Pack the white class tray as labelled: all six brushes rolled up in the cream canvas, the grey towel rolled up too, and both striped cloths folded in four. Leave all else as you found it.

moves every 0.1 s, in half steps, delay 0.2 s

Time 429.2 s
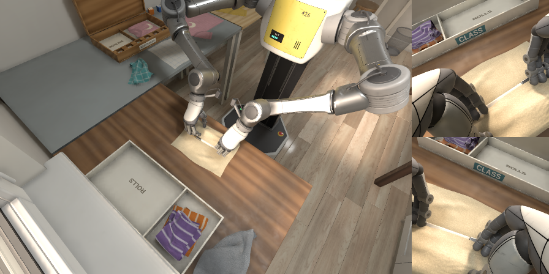C556 R504688384530595499438519424029t515528634i524573636m507574636r489575632e470613486 L528687366494596529563481575027t515471634i525428635m506427636r489426632e626593352

R504492506478500516500 L506494506479498519500m500502499r500502499
R504494506481500515500e502526513 L504494506482498517500
R505494504484500512500 L503494505485500514500
R504496501489500509500 L503496503488500511500m500501500
R501498503492500506500t500499500i500501500m500501500r500501500 L503498505493500508500t500501500i500499500m500499500r500499500
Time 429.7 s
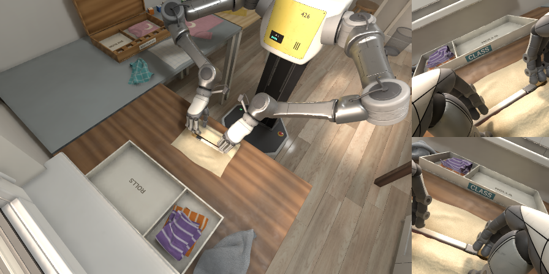C556 R504686385514597480437493423029t515528634i524573636m507573635r489574632e469620491 L529686367477597510564507577026t515470634i525429635m506428635r489428631e632602350

L501498503m500499500
R500498500t500499500i500501500m500502500 L500498500t500502500i500499500
R499498497503500499500t499497500i500503500m500503500r500503500 L498498499t499504500i500497500m500498500r500497500
R497498495t500499500i500501500m500501500r500501500 L497498497503500499500t500503500i500499500m500499500r500499500
R496498494503500497500t499496500i500504500m500504500r500504500 L497498497503500497500t499505500i500496500m500496500r500496500
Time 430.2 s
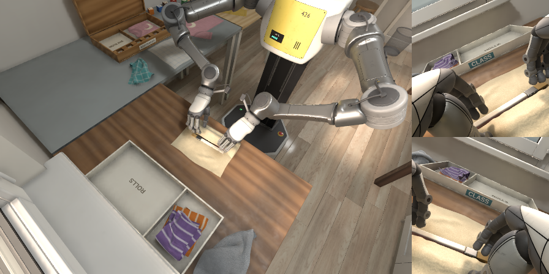C556 R504686384511596475437488423031t515527634i525574636m507575635r489575632e469621491 L528685366473596506563513576028t515472634i525428635m506427635r489427631e633604350

R496498494503500497500t500499500i500501500m500501500r500501500 L497498495503500497500t500503500i500499500m500499500r500499500
R496498494503500497500t499496500i500504500m500504500r500504500 L497500495504500495500t499504500i500496500m500496500r500496500
R497498495506500496500t500499500i500501500m500501500r500501499 L496498494506500496500t500501500i500499500m500499500r500498500
R497498497506500496500t499496500i500504500m500504500r500504499 L495498496506500496500t499503500i500495500m500495500r500495500
R497498497506500496500t500499500i500501500m500501500r500501500 L497500497506500496500t500501500i500499500m500499500r500499500
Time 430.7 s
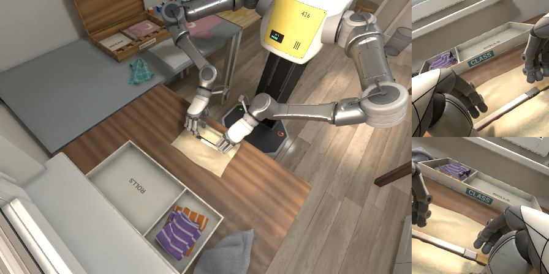C556 R503686383514597479437492423040t514523634i525579636m507579635r489580632e470619490 L527686365476597509564508577038t514477634i525423635m506423635r489422631e631602350

R497500497509500492500t499496500i500504500m500503500r500504500 L499502497509500492500t500503500i500496500m500496500r500496500
R499502497511500491500t500499500i500501500m500501500r500501500 L499502497512500489500t500501500i500499500m500499500r500499500
R497506497514500488500t499496500i500504500m500504500r500503500e503474478 L499504497517500487500t499503500i500496500m500496500r500497500e473466506
R497506497518500485500t499495500i500505500m500505500r500505500 L499506497520500483500t500501500i500499500m500499500r500499500
R498504499518500485500t499494500 L497504497520500483500t500502500i500498500m500498500r500498500
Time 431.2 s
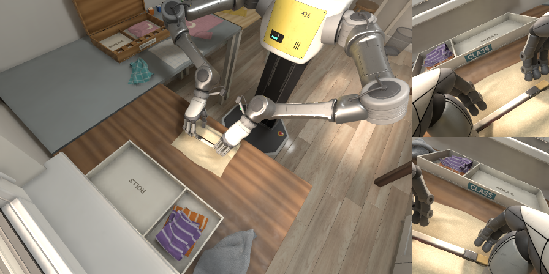C556 R502687382521597487437504423046t514520634i525582636m507582635r488583631e470615486 L527687364484597518564496577045t514480634i525419636m507419635r489418631e627596351

R498504499516500488500 L499504497516500484500
R500500500511500491500t500499500 L499500497512500489500
R502498501508500494500t500501500i500499500r500499500 L500498500509500492500t500499500i500501500m500501500r500501500
R502498501506500496500m500499500 L501498503506500494500i500501500m500501500r500501500
R502498501506500496500t500502500 L502498501506500494500
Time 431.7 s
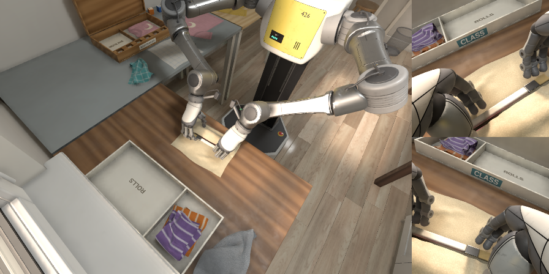C556 R502688382533595501438522424057t513514634i525587636m507587635r488588631e471610482 L526688364496594534562476575049t513482634i525417636m507417635r489416631e621589353

R501498503505500497500t500503500i500499500r500498500 L502498501506500496500t500497500i500502500m500501500r500504500
R503498503505500497500t500507500i500496500m500498500r500496500 L503498503506500496500t500499500i500501500r500501500
R504500506506500496500t500502500i500498500m500498500r500498500 L504500506504500495500r500503500
R503498505505500497500t500501500m500499500r500496500 L503500505504500495500t500495500i500503500m500502500r500505500
R503498505503500497500t500505499i500496499m500497499 L503498503503500497500t500498500r500502500
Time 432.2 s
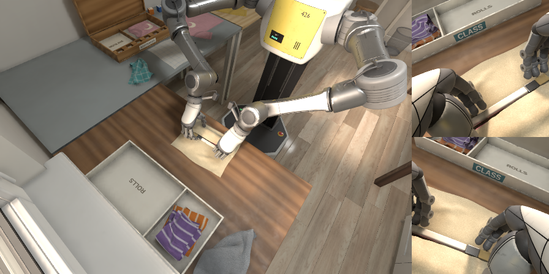C556 R502688382536593506439528426049t513519634i525584636m507585635r488584631e471608481 L527688364501592540561468573045t514480634i525419636m507418635r489419631e619587354

R504498506503500497500t500502500i500497500m500498500r500498500 L505498504503500497500i500501500m500501500r500502500
R506498506t501504500i500495500m500495500r500496500 L506498506503500497500t500495499i500503499m500502499r500504500
R506498506503500499500t500503500i500496500m500495500r500495500 L506498506t500498500i500503500m500502500r500503500
R506500506i500495500m500495500r500495500 L506498506t501496500i500504500m500505500r500505500
R506498506t500503500i500495500m500496500r500495500 L506500506501500498500i500504500
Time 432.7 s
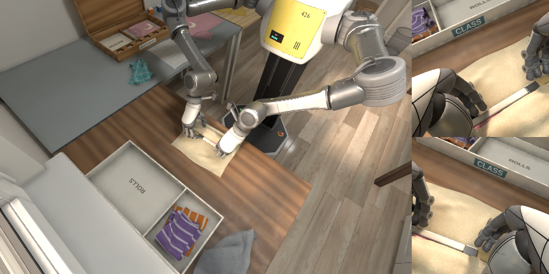C556 R503688383539592509440532427041t514523634i525579635m507581635r489580631e471608480 L528688365504590542559464572037t514475634i525423635m506421635r489425631e618585355

R504498506t500503500m500496500 L504500506t501497500i500505500m500505500
Rt500503500m500496500 Lt501497500m500505500
Ri500498500m500499500r500496500 Lt500497500i500501500m500501500r500503500
Rt500507499i500495499m500499500r500495500 Lt501492498i500503499m500502499r500504500
Rt501511497i500493498m500497499r500495500 Lt500493498i500503499r500504500
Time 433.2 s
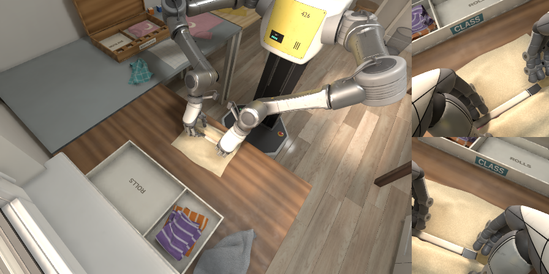C556 R504688384539592509440533427031t515527634i525573635m507574635r489574631e471608481 L528688366505590543559463572027t515471634i525429635m506428635r489429631e618585355

Rt501510498r500498499 Lt500494499r500502500
Rt499495501i500505501m500500501r500504500 Lt500496500r500502499
Lt500496499i500502500m500501500
Rm500501501 Lt499505501i500497501m500499501r500497500
Lt499506502m500500501r500495501
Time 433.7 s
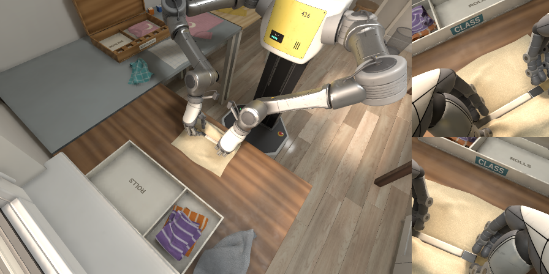C556 R504688384539592509440533427023t516532633i525571635m507573635r488572631e471608481 L528688366505590543559463572018t516465633i525432634m506429634r489433631e618585355

hold
hold
hold
R503486503m500501499r500501500 L503486503497500503500t500501500i500499500m500498500r500498500e499490502
R503474503497500503500t500499500i500501500r500502500 L503474505496500507500m500499500r500499500
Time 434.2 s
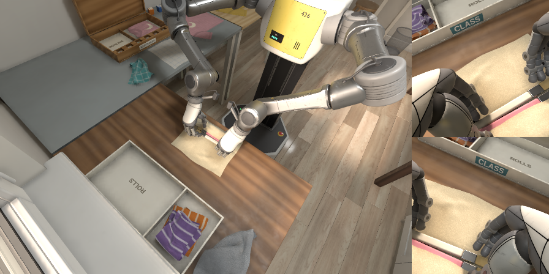C556 R504688384539592509440533427029t515528634i525574635m507573636r488574631e471608481 L528688366505590543559463572025t515470635i525429635m506429635r489428632e618585355

R504470506494500504500m500502500 L504472506494500506500t500503499i500497500m500497500r500497500
R506474506494500504500t500498500i500502500m500502500r500502500 L504474506492500506500t500501500i500499500m500499500r500499500
R506482506494500504500e499490504 L506480506491500508500t499503500i500496500m500496500r500496500
R506488506494500504500t500498500i500502500m500502500r500502500 L506488506491500508500t500502500i500498500m500498500r500498500
R508494509492500506500t500497500i500502500m500502500r500502500 L508496507491500508500t499505500i500495500m500496500r500496500
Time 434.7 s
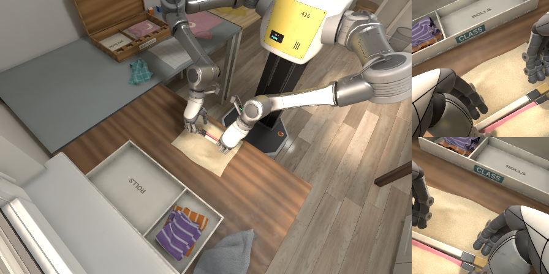C556 R504682385536593505439527426033t515526634i525575635m507576635r488577631e470605483 L529682367499593537561472574030t515473634i525426635m506426635r489425632e622582354

R509498511491500508500i500502500 L510500509489500509500t500501500i500499500m500499500r500499500
R511498512488500511500t499496500i500504500m500504500r500504500 L510496514486500512500t499503500i500497500m500497500r500497500
R512500514486500512500t500498500i500502500m500502500r500502500 L513498517486500512500t500501500i500499500m500499500r500499500
R515500518486500512500t499496500i500504500m500505500r500504500 L515498518486500512500t499504500i500496500m500496500r500496500
R515498519484500512500t500498500i500502500m500502500r500501500 L515500518486500512500t500501500i500499500m500499500r500499500
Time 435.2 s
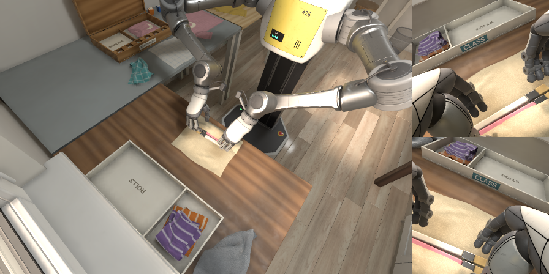C556 R506682387527596496437515424041t514522634i525580635m507580635r488581631e469608487 L531682369490596525563486576039t514477634i525422635m507422635r489421632e628588351

R515498519483500513500t499495500i500504500m500504500r500504500 L515500519485500514500t499504500i500497500m500496500r500496500
R517500520485500514500t500498500i500501500m500501500r500501500 L515500519485500514500t500501500i500499500m500499500r500499499e516532495
R517502518486500512500t499496500i500504500m500504500r500504500e499524510 L515500518487500513500t499504500i500496500m500496500r500496499e511526497
R515500518486500510500t500499500i500502500m500501500r500502500 L515500518488500511500t500501500i500499500m500499500r500499500
R514500515486500510500t499496500i500505500m500504500r500505500 L515500518489502509500t499504500i500496500m500496500r500496500
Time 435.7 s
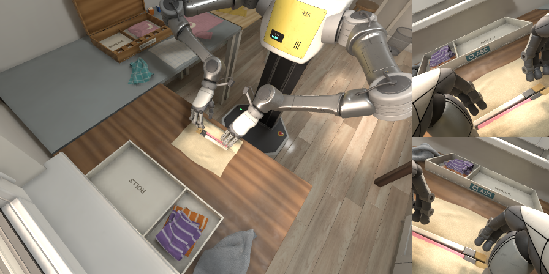C556 R510682391516597481436495423050t513518634i525584635m507584635r488584631e468615492 L534682373478597512563505577046t514480634i525418635m507418635r489417631e633596350

R515504518489500509500t500499500i500501500m500501500r500501500 L515504519489502509500t500501500i500499500m500499500r500499500
R513508517489500509500t499496500i500504500m500504500r500504500 L513508517488500511500t499504500i500496500m500496500r500497500
R515510518488500511500t500499500i500501500m500501500r500501500 L513510517488500511500t500501500i500499500m500499500r500499500
R515512518489500509500t499496500i500504500m500504500r500504500 L515512518489500509500t499504500i500496500m500497500r500496500
R515512518489500509500t500499500i500501500m500501500r500501500 L515512518489500509500t500501500i500499500m500499500r500499500
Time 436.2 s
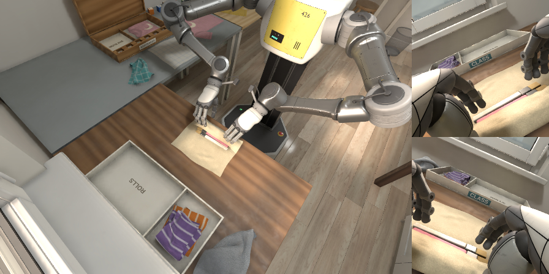C556 R513683395506595470437480425058t513514634i525589635m507588635r488589631e468623496 L537683377469595501563520575054t513484634i525414635m507414635r489413631e635604350

R514514515491500508500t499496500i500504500m500504500r500504500 L513514517491500508500t499504500i500496500m500496500r500496500e499528502
R513514513492500506500t500499500i500501500m500501500r500501500 L512514514491500508500t500501500i500499500m500499500r500499500e495522503
R509514511494500504500t499496500i500504500m500504500r500504500 L509514511t499504500i500496500m500496500r500496500e497522503
R506514508497500503500t499493500i500506500m500507500r500506500 L506514508497500503500t499507499i500494500m500494500r500494500e497520503
R504514506t499491500i500509500m500509500r500509500 L504514506t499510499i500491500m500491500r500491500
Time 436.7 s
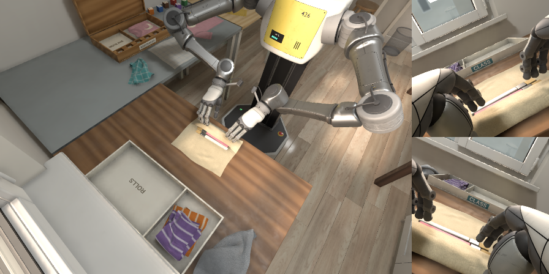C556 R516687399500593462439470427065t512510634i525592635m507592635r488593631e470631498 L540687381463593493561530573061t512488634i525410635m507410635r489410631e635612350

R503514503i500506500 L505516504t499509500i500492500m500491500r500491500
R503512503 L503512503
R503510503e501502498 L503508503
R504504506e501500498 L504504506i500499500
R506500508 L506502508
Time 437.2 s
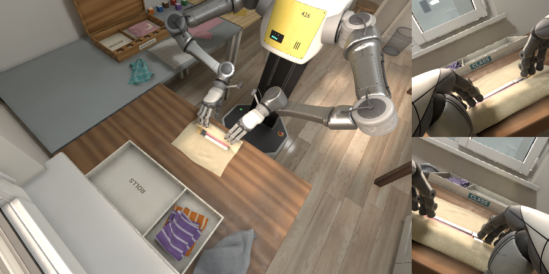C556 R516690399500592462439469427083t511502634i525600635m507601635r488601632e471633499 L541690381462592492561531573083t510499634i525400635m507399635r488399631e635615351

R509500511 L507498511
R511498512 L509498511
R513498513 L511498512
R512498514 L512498514
R510498514 L512498514
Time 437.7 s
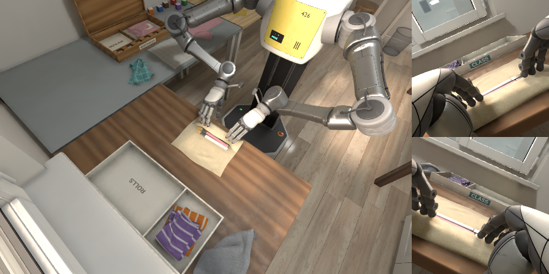C556 R518691402500592462439469427083t511501634i525600635m507601635r488601632e471635499 L543691384462592492561531573084t510499634i525400636m507399635r488398631e635617351

R511500512 L511500512
R509502511e501500498 L509502511
R509502511m499499500 L509502511
R508504509 L509504511e494498500
R510506509 L508506509e496502501
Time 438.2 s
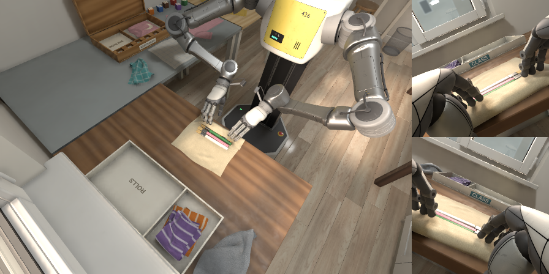C556 R521691405500592462439469427083t511501634i525600635m507601635r488601631e471636500 L545691387462592492561531573084t510499634i525400636m507399635r488398631e636619351

R508506509 L508506509
R508506509 L508506509
R504504506
hold
Lm500502500
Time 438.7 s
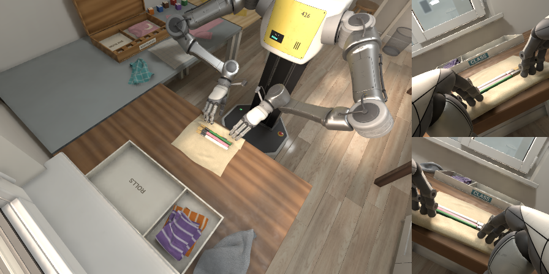C556 R522693407500592462439469427083t511501634i525600635m506601635r488602631e472638501 L547693389462592492561531573084t510499634i525400636m507398635r488398631e635620352

hold
R502496501t500499500i500501500m501501500 Li500499500
R502488501 L502488501501500498500m499501500
R499478502502500501500t500498500i500502500m500502500r500502500 L502478501501500496500t500502500i500498500m499500500r500498500
R497474501504500499500 L501474498501500496500
R496474499507500498500i500502500e491470489 L499474496502498494500t500503500i500498500m500497500r500497500e497468495
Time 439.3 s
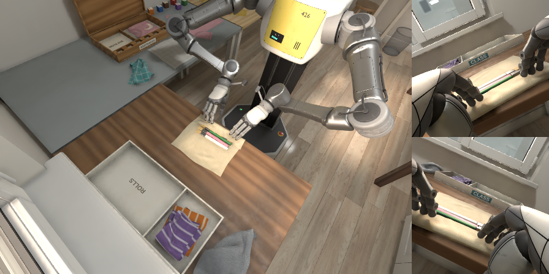C556 R522691407500593462439470427085t510500634i525602636m507602635r488602632e472636501 L547691388463593493561530573085t510499634i525398636m506399635r488398631e636618351

R489474494509500499500t500498500i500502500m500502500r501502500e490464486 L497474489505498491500i500498500e497458497
R481474488511502497500e490460486 L494474481506498489500t500502500i500497500m500497500r500498500e497454495
R471476480516502497500t499497500i500503500m500504500r500504500e490452484 L485476468505498485500t500503500i500497500m500497500r500497500e494446494
R459476472518502497500t500499500i500502500m500502500r500502500e489444482 L480476458506498483500e494440500
R450478465520502498500t499496500i500504500m500504500r500504500e493442477 L476476450506498481500t500503500i500497500m500496500r500496500e492438498
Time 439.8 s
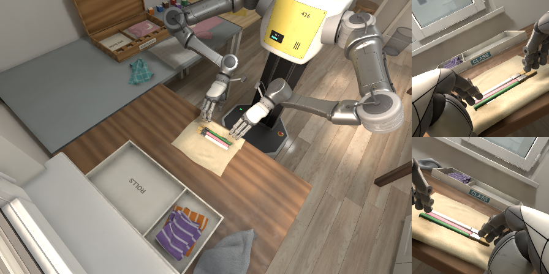C556 R518685404502596472438479425092t510497634i525605636m506605635r489606632e469627498 L545685384472596496562521575093t510504634i525394636m506395635r488394631e635607350

R447480464520502498500t500498500i500501500m500502500r500502500e495442475 L474480445506498481500e489440503
R447482462518502497500t499496500i500503500m500504500r500504500 L472484445506500483500t500503500i500497500m500496500r500497500e484446503
R447488462517502499500t500498500m500502500r500502500 L471488447503500484500
R448494460515500500500t500498499i500503499m500503500r500503500 L471494447500500485500t500502500i500498500m500498500r500498500
R446502457512500502500t500499500i500501500 L468502443500500487500t500502500r500498500
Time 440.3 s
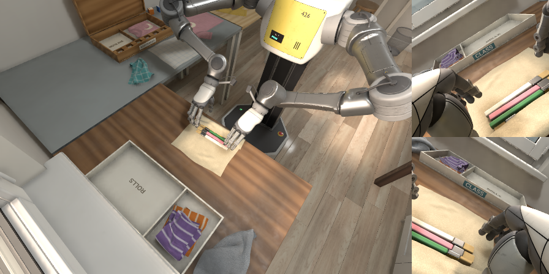C556 R503681394504599489436494423102t509492634i525610635m506610635r489611632e468612491 L538681369489599502564506577102t509508634i525389635m506389635r488389631e631592350

R443508454511500504500i500502499m500502500r500502500 L466508443500498487500m500499500e461486510
R446512453511500504500i499500500m500501500r500500499 L465512445499500489500t500501500i500498499m500498500r500499500e461490510
R455514462508500502500t500499500i499500500m500501500r500501500 L472512455499500491500
R471514474506500502500i500503499r500501500 L482514471
R485514489 L490514484499500497500i500496499
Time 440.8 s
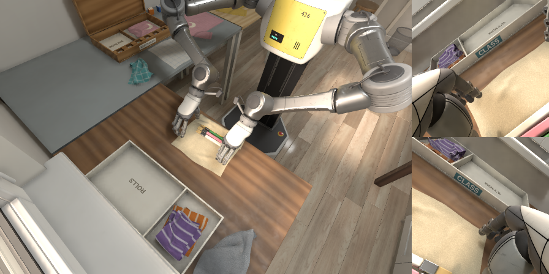C556 R489684383503600501437502423104t509490633i524609636m507612635r489612631e470609483 L530684354501600503564498577104t509510633i525392636m506387635r488387631e623589353

R497514497e506508489 L497514495
R499516502e504510495 L502514501
R502516501e504512495 L502516501
R502516501 L500516500
R500516500 L500516500
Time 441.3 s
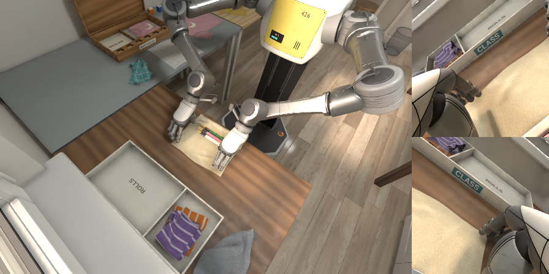C556 R487688381502600502436503423104t509490633i524610636m507612635r489613631e471611481 L529688352502600502564497577104t509510633i525388635m506387635r488387631e620592353

R502516501 L501516503
R502516501 L503518503
R501510503 L501510503
R501508503500500500500 Lm501501500
hold
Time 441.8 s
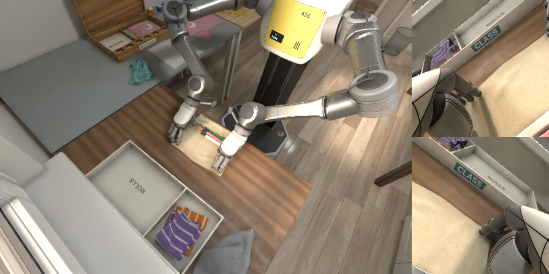C556 R487692381501600501436502423104t509490633i524610636m506613635r489613631e472614480 L528692352501600501564498577104t509510633i525388635m506386635r488387631e620596353

Lm501501501
Ri500503499 L502506501503500499500m501501501
Rm501501501
R500506500 L500506500m501501501
R498506499 L497506497
R498506499 L496506494
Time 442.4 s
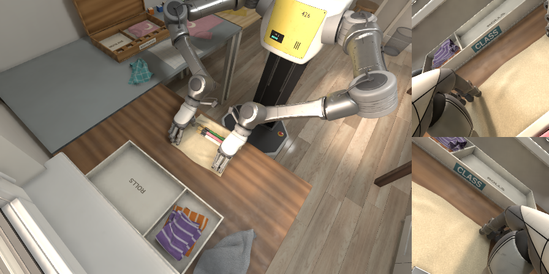C556 R486692380500600501436501423104t509490633i524611635m506612635r489613631e472614480 L528692352501600501564499577104t509510633i525388635m506388635r488387631e620596353

R498506499m500502501 L497506495m501500501
R496506499 L497506495m501498501
R496506499 L496506494
R496506499m500502501 L496506494m501496501e491498503
R496506499 L497508495e491498503
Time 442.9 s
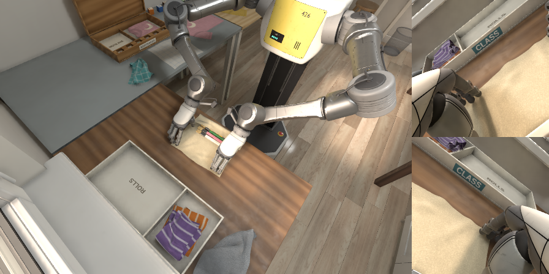C556 R486692380500600501436501423104t509490633i524611635m507612635r489613631e472614480 L527691350501600500564499577104t509510633i525388635m507390635r488387631e619596353

R496506499 L497508495
R496508499 L496508494m500496500
R498508499 L496508494
R498508499 L497508495m499496500
R496508499m500501500 L497506495
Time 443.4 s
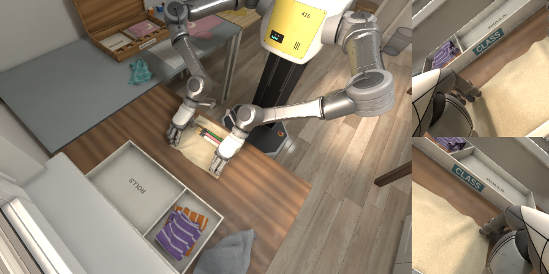C556 R485692379500600500436501423104t509490633i524611635m507613636r489613631e472614479 L525692349501600500564499577104t509510633i525388635m508387635r488387631e618596354

L496506492
R497506501 L496506492
R496506499 L497506495m499499500
R496506499m499501500 L497506495
R496506499 L496506494
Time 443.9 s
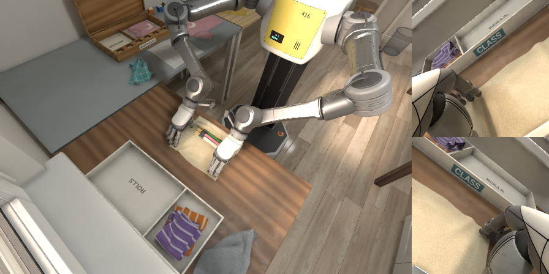C556 R484692378500600501436501423104t509490633i524611635m507613636r489613631e473614479 L524692347501600501564499577104t509510633i525388635m507386635r488387631e617596354

L496506494m499499501
R498506499 L497506495
R498506499 L497506495
R496506499 L497508495
R498506499 L499508496
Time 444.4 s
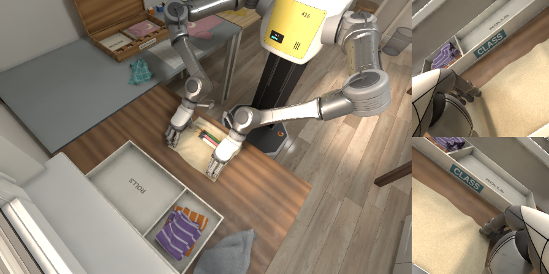C556 R483692377500600501436501423104t509490633i524611635m506613635r489613631e473614479 L522691345501600501564499577104t509510633i525388635m506387636r488387631e616596355

Lm501498500
hold
hold
R503480503501500496500i500501500e498482499 L503480503504500499500m500499500
R505456504499500496500t500501500m500500501r500499500e494468506 L504456506504500501500t500499500i500501500m500500501
R509448505497500497500m500498500e493472508 L506448508503500505500m500502500
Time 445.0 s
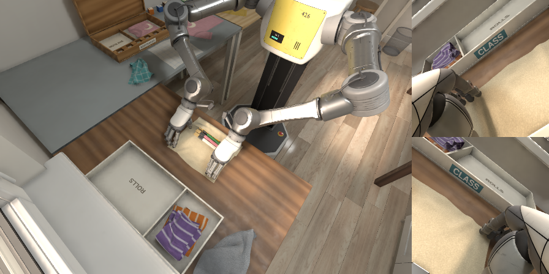C556 R483692377501600501436501423104t509490633i524611635m506613635r489613631e473613479 L522691345501600501564499577104t509510633i525388635m506387635r488387631e616595354

R513458511494500498500t500501501i500499501r500498500e494486513 L512460516502500507500m500503500r500501500
R525476519490500499500m500498499e492498518 L518476529499500508500i500498499r500502500
R539490529487500500500t500503501i500498501 L525492546498500512500t500498501i500496499r500501500
R558500542485500500500t500502501i500501500r500498500 L533498561500500515500t500496501r500502500e533522490
R571498548484500499500t500509502i500497501m500497501r500497500 L539496574499502516500t500491502i500498500m500501500r500503500e535524490
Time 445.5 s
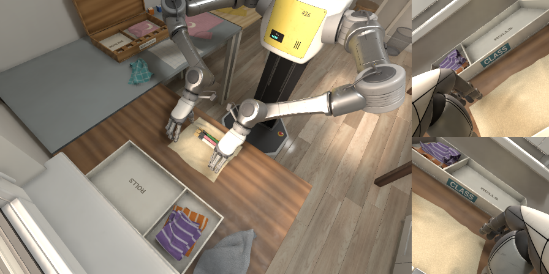C556 R487682380503600495436497423103t509491633i524610636m506611635r489611631e470610484 L524682350494600501564503577101t509509633i525394637m506389636r488389631e623592352

R572500551482498498500t500499500i500499500 L541500576498502518500t500498500i500500499m500503500e535532490
R565502546484498499500t500501499i500498499m501496500r500497500 L536502571496502518500t500500499i500503500m500504500r500503500
R553506536485498501500 L530506558497502516500t499499500i500501500m500501500
R545510529485498501500t500502500m500498500r500498500 L524512548496502513500t500488501i500506501m500503500r500502500
R540514526485498501500t500501500i501504498m500499500 L522516543496502513500t500499500i500502500
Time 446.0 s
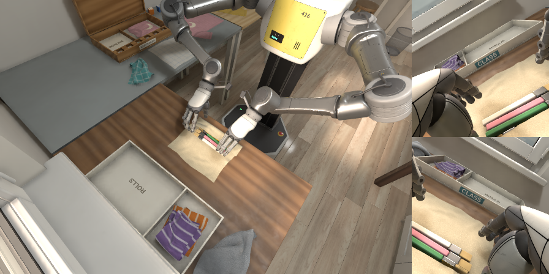C556 R504682391503598479437485424094t510496634i524604637m507607635r489607631e468619493 L533681368478598498563515576095t510504634i525392636m506392635r488392631e632600350

R538518525484498503500t500502500m500498500r500498500e508544513 L519518540495502515500t499497500i500502500m500502500r500502500e508546502
R535522522486498504500t500503500i501507498m500499500e509542511 L518520535493502515500t499505499i500498499e505546504
R532522519487498502500t500511501i500502499m500496500e511542512 L517522533494502513500t499502500i500499500r500502500e503546505
R522522516491500503500t500500499i500506498m500499500r500499500e510536509 L513524525497500510500t500495500i500503500m500503500
R513522511493500502500t500497499i500503498e508528507 L508522515498500506500t500502499i500501500m500501500
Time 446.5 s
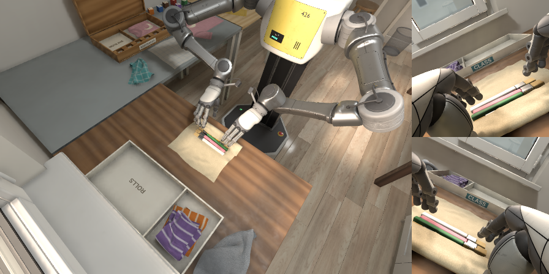C556 R514686397500594465439473426089t510499634i525605637m507605635r489605631e470631498 L538686378466594493562528574089t510500635i525395636m506394635r488395631e635612350

R509522505t499495499i500505498 L504522508t499499500i500501500m500501500
R503522503 L503522503t499504499
R501518503 L502516501
R501512503 L503512503
R503504505t500508501i501506499m500498500r500498500 L504506506
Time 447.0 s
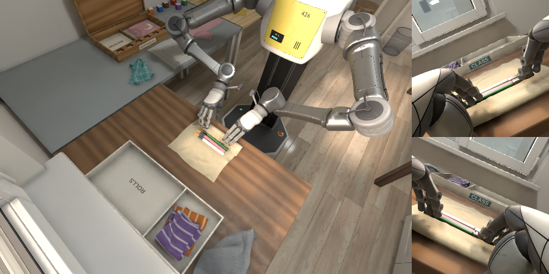C556 R517692399500592461439469427089t510498633i524603637m507604635r489604631e472637499 L539692381462592492560531573088t510501634i525396636m506396635r488396631e635619351

R506502506t501516501i500502500m500495500 L506502506
R508502509t501521500i500496500m500493500 L508500509
R511502512t499492499i500499499m500499500r500501500 L511498512m500501500
R514502515i501501498 L512498514
R514498515i501503497m499503500e500498500 L512498514e499502497
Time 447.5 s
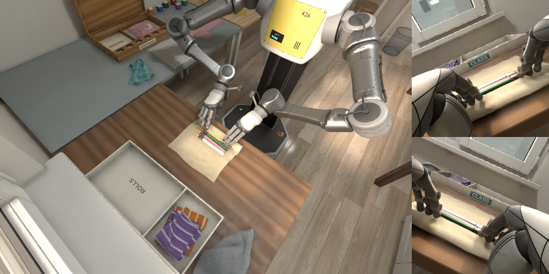C556 R518693400499592461439468427069t513515634i524600638m507601635r489603631e472638500 L540693382462592492560531573090t510502634i525396636m506396635r488396631e636620352

R512498516i500501498 L512500514e496500501
R512500514t500499500 L512500514
R512502514 L512502514
R511504512 L510504514m500502500
R511504512 L510506514
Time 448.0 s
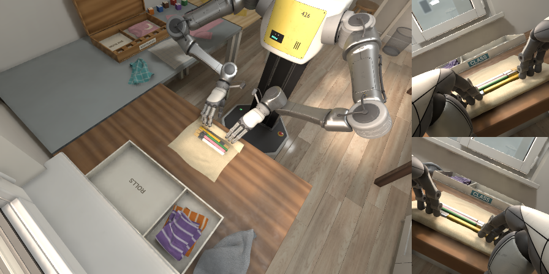C556 R521693404500592461439469427089t510498634i525603636m506604635r489604631e473639501 L543693386462592492560531573090t510502634i525396636m506395635r488395631e636622352

R511506512m500498501 L510508514m500504500
R513506513m500496501 L512508514
R512504514 L512506514m500506500r500503501
R512504514m500493501 L512506514m500507501r500504501e497502501
R511504512m500492501 L512506514m500508501r500505501
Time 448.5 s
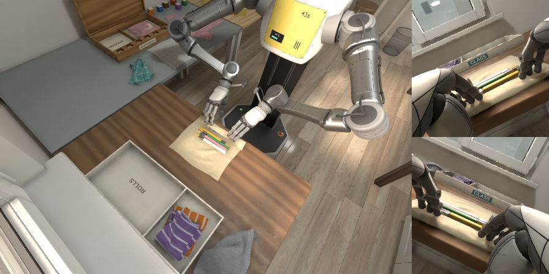C556 R523694407499592461439468427091t510498634i524603636m506608635r489605631e473642502 L546694389461592491560532573091t510502634i525396636m507392635r489393631e636624352

R513504513m500491501 L512506516
R512504514m500491501r499499500 L512506516m500509501r500505501
R512504514m500491501e501500498 L512506516r500505501
R513504513m500492500 L512508514m499509500r499504501
R515504513503498499500m499492500 L514508515
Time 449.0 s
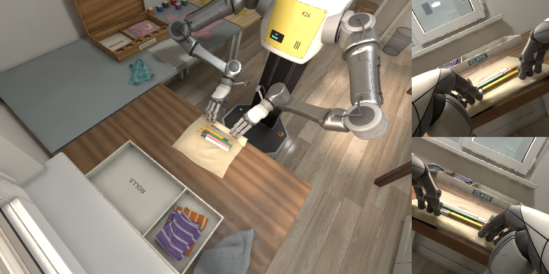C556 R526694410499592460439468427089t510498634i524603636m507605635r488604631e474643503 L549693392461592491560533573091t510502634i525396636m507394635r490395631e636626353

R513504513 L512508514m499510500
R508506509r501500500 L507508511
R503506503m499495501 L504508506m499510500
Rm499498502 Lr499503500
Rm500503500 Lm499509501r499502500
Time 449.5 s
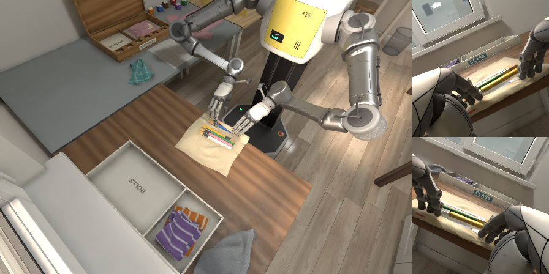C556 R529694413499592460440467427087t510498634i524603636m507600635r489604631e474644504 L551693395461592491560533573090t510502634i525396636m507395635r489397631e636627353

Rm500505500 Lr499501500
Rm500505499 Lr499500500
hold
hold
R502500501 L500510500r500500501
